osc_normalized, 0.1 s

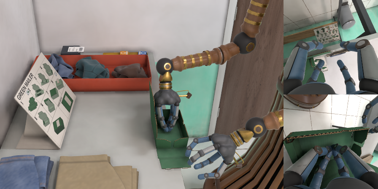R 539 -1 22, -2 47 -88, 69 64 33, 0, tips 0 -5 178, 11 2 181, 3 12 181, -7 5 179. L 462 246 23, 83 9 -56, -34 86 -37, 83, tips 0 55 179, 48 0 179, 0 -48 179, -47 0 179. Base. Camera 780 1220 976, -8 -84 -53, -100 8 2

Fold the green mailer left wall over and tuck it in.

[0.000, 0.000, 0.000, 0.000, 0.000, 0.000, 1.00, 0.000, 0.000, 0.000, 0.000, 0.000, 0.000, 0.000, 0.000, 0.000, 0.000, 0.000, 0.000, 0.044, -0.001, 0.001, 0.000, 0.000, 0.000, 0.24, 0.000, -0.012, -0.012, -0.043, 0.000, -0.016, 0.000, 0.039, -0.016, 0.040, 0.000, -0.016, 0.000, 0.000, 0.000]
